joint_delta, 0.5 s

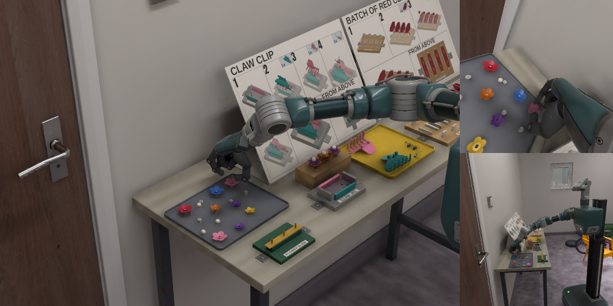R joints 69 29 -75 82 42 -67 53, 674 -56 31, 1 1 -100, 100 6 1, 17, tips 17 25 106, 17 70 108, 7 43 74, -10 40 66, -21 39 60. Torso joints 629. Camera -207 1178 1056, 49 -69 -53, -82 -57 -2

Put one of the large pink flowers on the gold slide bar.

R491499498496491512502500t500500500m500500500r500500499l500500500
